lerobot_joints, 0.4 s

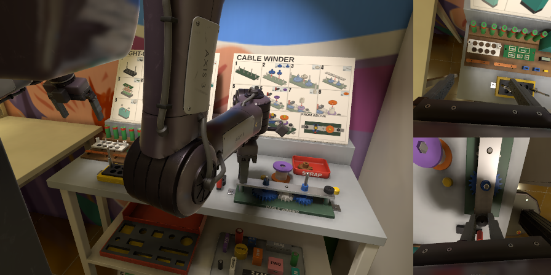R joints -15 -5 18 107 -26 -91 -90, 355 -285 63, 0 0 -100, -99 -14 0, 22. L joints -20 1 -2 127 0 -87 1, 408 218 184, 34 0 -94, 0 -100 0, 110. Torso joints 881. Base. Camera -238 -291 457, 89 16 -43, 19 -98 1
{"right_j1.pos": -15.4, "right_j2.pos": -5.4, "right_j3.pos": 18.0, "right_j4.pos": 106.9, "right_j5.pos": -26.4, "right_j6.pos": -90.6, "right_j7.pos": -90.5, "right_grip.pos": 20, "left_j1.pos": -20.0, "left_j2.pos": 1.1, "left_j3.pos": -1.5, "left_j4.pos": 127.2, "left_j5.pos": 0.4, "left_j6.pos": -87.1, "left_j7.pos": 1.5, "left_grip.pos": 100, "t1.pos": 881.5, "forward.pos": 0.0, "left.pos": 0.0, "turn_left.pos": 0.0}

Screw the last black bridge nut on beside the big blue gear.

{"right_j1.pos": -17.4, "right_j2.pos": -3.6, "right_j3.pos": 11.6, "right_j4.pos": 107.9, "right_j5.pos": -2.0, "right_j6.pos": -89.7, "right_j7.pos": -53.0, "right_grip.pos": 0, "left_j1.pos": -20.0, "left_j2.pos": 1.1, "left_j3.pos": -1.5, "left_j4.pos": 127.2, "left_j5.pos": 0.4, "left_j6.pos": -87.1, "left_j7.pos": 1.5, "left_grip.pos": 100, "t1.pos": 881.3, "forward.pos": 0.0, "left.pos": 0.0, "turn_left.pos": 0.0}
